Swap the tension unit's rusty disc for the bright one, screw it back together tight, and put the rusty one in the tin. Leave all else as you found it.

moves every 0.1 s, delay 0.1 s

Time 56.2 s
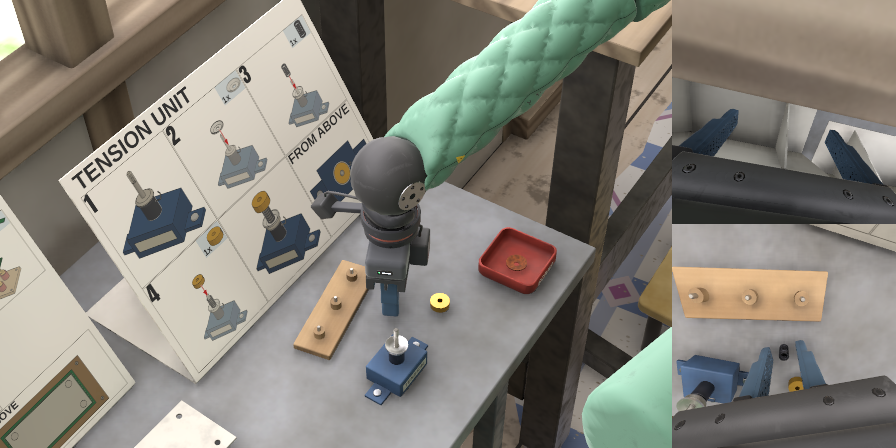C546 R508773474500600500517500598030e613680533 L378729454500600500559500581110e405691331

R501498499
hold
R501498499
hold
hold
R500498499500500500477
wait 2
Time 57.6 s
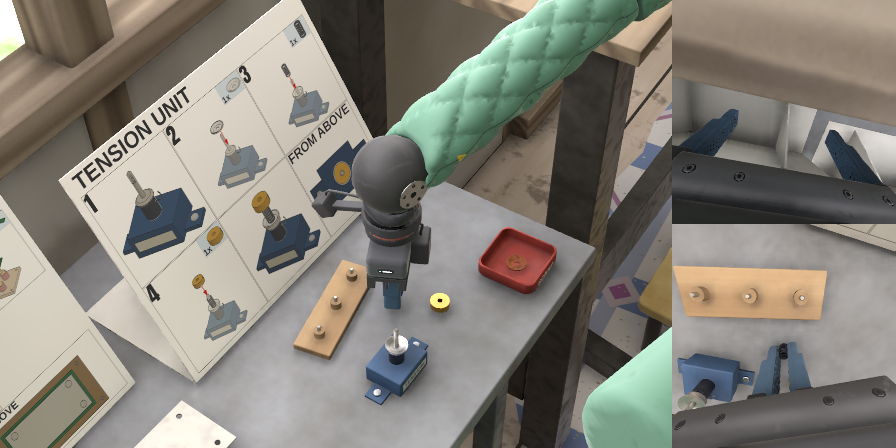C546 R508772474500600500517500598011e614680533 L378729454500600500559500581110e405691331

R500472499
R500462499e505490495
R501455499e506489494
R500455496e504488494
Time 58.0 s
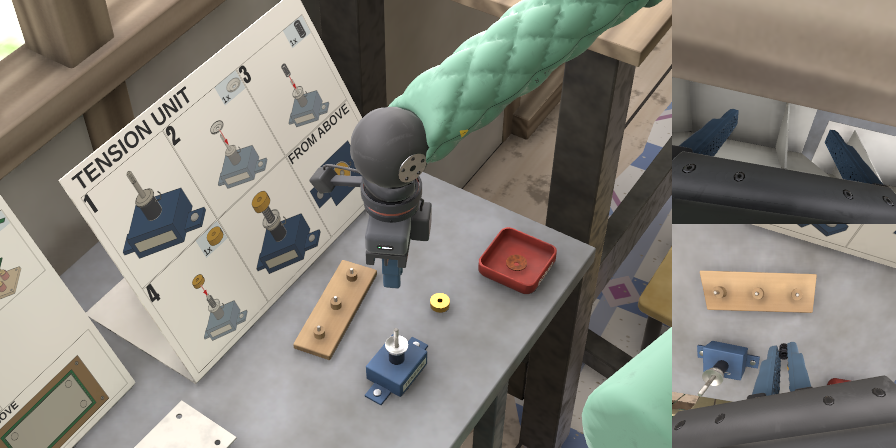C546 R508760474500600500517500598011e617676531 L378729454500600500559500581110e405691331

R500462486e495485493
R501469474500499500500e487482492
R501480459500497500500e477478491
R501490451500497500500e468477490
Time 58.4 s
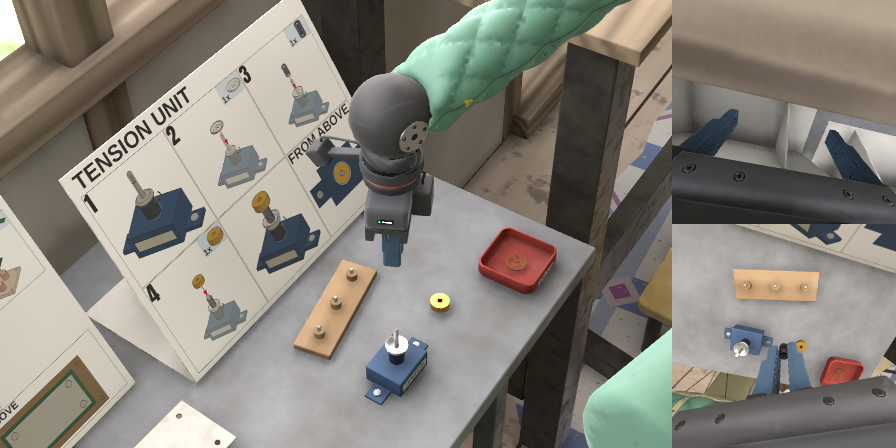C546 R508745467500600500516500599011e618669528 L378729454500600500559500581110e405691331

R502497454500498500500e468482491
R502499461500498500500e471486492
R502504476
R501508490
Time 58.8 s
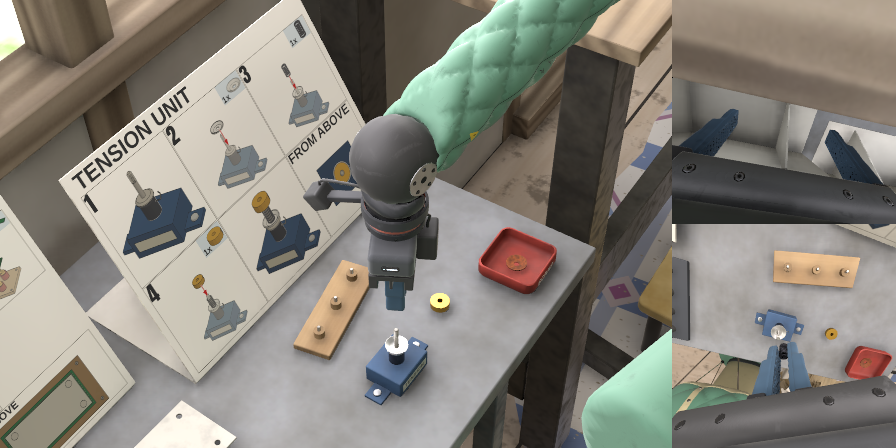C546 R508744450500600501513499599011e607660523 L378729454500600500559500581110e405691331

R501506497
hold
hold
hold
R500504499
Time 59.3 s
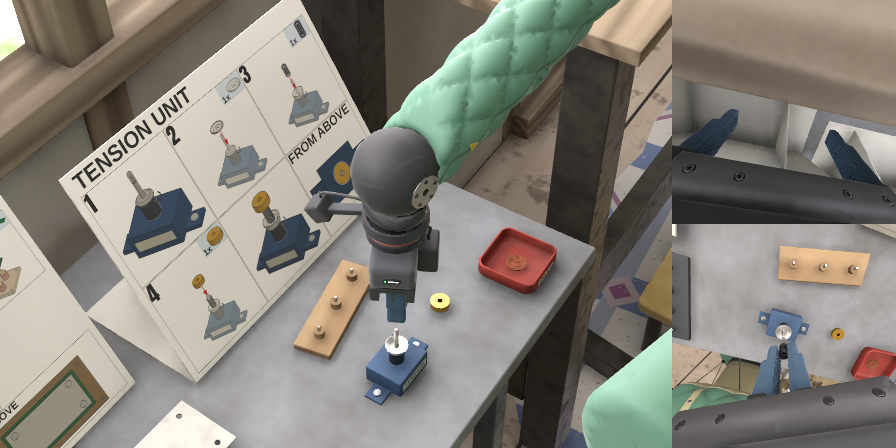C546 R508747449500600500513500599011e605660523 L378729454500600500559500581110e405691331

R500510499
R500512499
R499511499
R500510499
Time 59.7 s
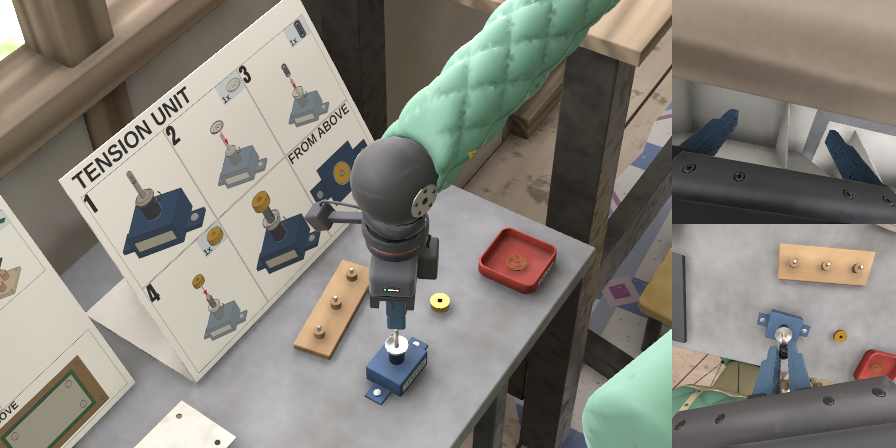C546 R508750449500600500513500599011e603660524 L378729454500600500559500581110e405691331

R501510498
R501511499
R500513499
R500512499
